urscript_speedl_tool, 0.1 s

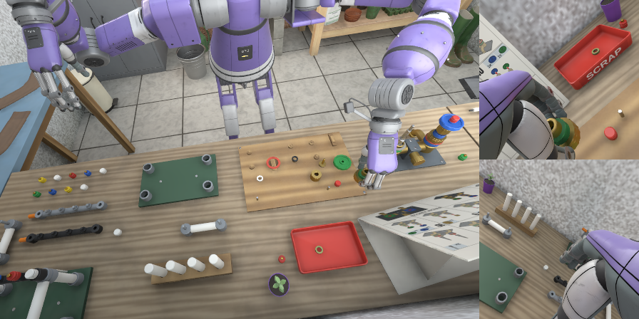R -424 347 442, 0 100 0, 14 0 -99, 96, tips 15 -12 123, 21 106 124, 4 106 125, -13 107 122. L 288 588 296, 0 100 1, 4 -1 100, 36, tips 14 -22 124, 24 -72 125, 6 -73 125, -11 -43 55. Base. Camera 663, -8 85 52, 100 9 0

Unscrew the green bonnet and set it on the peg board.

speedl(in_tool([0.000, 0.000, 0.000, 0.00, 0.00, 0.00]), a=5) # right
rq_move(0) # right
set_thumb([0.000, 0.000, 0.000]) # right
set_index([0.000, 0.000, 0.000]) # right
set_middle([0.000, 0.000, 0.000]) # right
set_ring([0.000, 0.000, 0.000]) # right
speedl(in_tool([0.001, 0.002, 0.118, 0.00, 0.00, 0.00]), a=5) # left
rq_move(200) # left
set_thumb([0.000, 0.000, 0.000]) # left
set_index([0.000, 0.000, 0.000]) # left
set_middle([0.000, 0.000, 0.000]) # left
set_ring([0.000, 0.000, 0.000]) # left
set_base([0.000, 0.000, 0.00])
